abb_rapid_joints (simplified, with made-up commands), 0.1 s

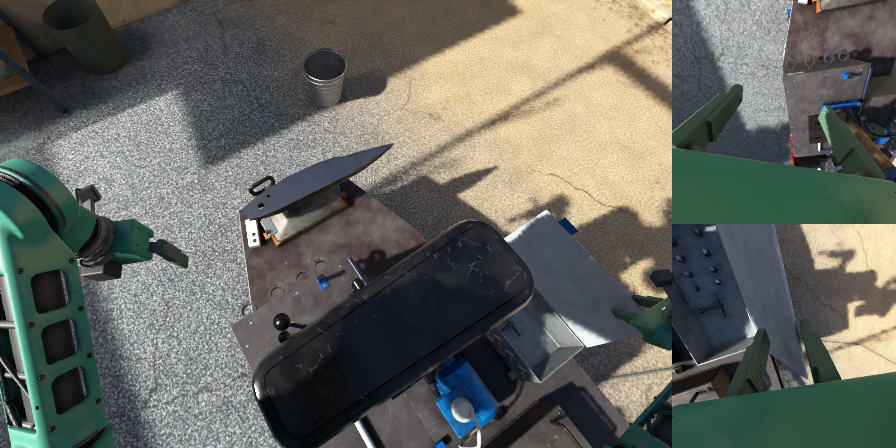R joints 36 5 39 51 38 -93 121, 511 -559 1038, 34 -3 -94, 71 -65 28, 40. L joints 23 -56 85 88 114 156 -65, 307 364 1201, 1 -1 -100, 41 -91 1, 104. Torso joints 541. Base. Camera 255 15 1739, 36 10 -93, 26 -96 0
T_ROB_R: MoveAbsJ [36.4,5.2,38.9,50.5,38.3,-92.7,121.4], v10, fine, tool0;
T_ROB_R: g_MoveTo 40.0;
T_ROB_L: MoveAbsJ [23.1,-56.5,85.0,87.8,113.7,155.9,-65.5], v10, fine, tool0;
T_ROB_L: g_MoveTo 104.0;
Set_torso [541.1];
Set_base [0.0,0.0,0.0];

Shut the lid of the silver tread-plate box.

T_ROB_R: MoveAbsJ [35.7,-6.5,43.5,60.7,37.2,-92.3,121.8], v500, fine, tool0;
T_ROB_L: MoveAbsJ [23.2,-56.5,85.0,87.8,113.7,155.9,-65.5], v10, fine, tool0;
Set_base [-0.1,0.2,0.0];
